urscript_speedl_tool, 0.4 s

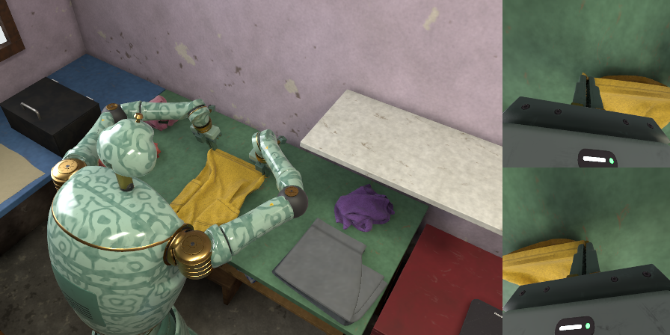R 52 1238 1164, 5 97 24, 84 10 -54, 3. L -154 1236 1306, 21 97 13, 81 -9 -58, 4. Base. Camera 1296, 0 72 69, 100 0 0

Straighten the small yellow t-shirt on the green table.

speedl(in_tool([-0.041, -0.004, -0.131, 0.16, 0.18, -0.03]), a=5) # right
rq_move(243) # right
speedl(in_tool([-0.046, -0.006, -0.134, -0.17, 0.19, 0.02]), a=5) # left
rq_move(243) # left
set_base([0.000, 0.000, 0.000])
